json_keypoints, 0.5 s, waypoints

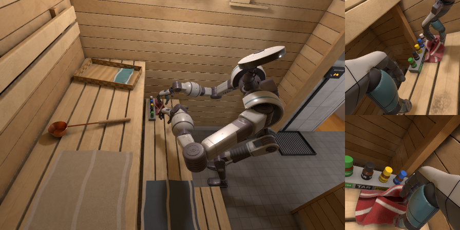R 722 -343 89, 1 -1 -100, 97 -26 1, 50, tips 21 23 153, 29 93 155, 6 93 154. L 653 -12 183, 8 -6 -100, -82 56 -9, 50, tips 21 -23 153, 30 -93 155, 6 -94 154. Base. Camera 593 1005 1230, 1 -72 -69, -99 -11 11
{"right": {"points": [721.1, -342.0, 209.4, 688.1, -333.9, 89.1, 755.4, -351.7, 89.6], "thumb": [21.0, 23.0, 153.0], "index": [29.5, 92.8, 154.7], "middle": [5.8, 93.1, 154.5]}, "left": {"points": [644.0, -5.7, 302.8, 624.2, 7.3, 180.0, 681.8, -32.1, 186.6], "thumb": [21.3, -22.8, 153.4], "index": [30.2, -93.1, 154.8], "middle": [5.8, -93.5, 154.3]}, "base": [0.0, 0.0, 0.000]}

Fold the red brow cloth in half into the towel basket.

{"right": {"points": [720.0, -344.3, 159.9, 687.0, -336.2, 39.6, 754.6, -354.1, 40.2], "thumb": [21.1, 22.7, 153.0], "index": [29.5, 93.0, 154.7], "middle": [5.9, 93.2, 154.4]}, "left": {"points": [643.9, -5.6, 302.9, 624.0, 7.4, 180.1, 681.7, -32.0, 186.7], "thumb": [21.0, -22.4, 153.5], "index": [30.2, -93.4, 155.1], "middle": [5.8, -93.2, 154.8]}, "base": [0.1, 0.1, 0.000]}
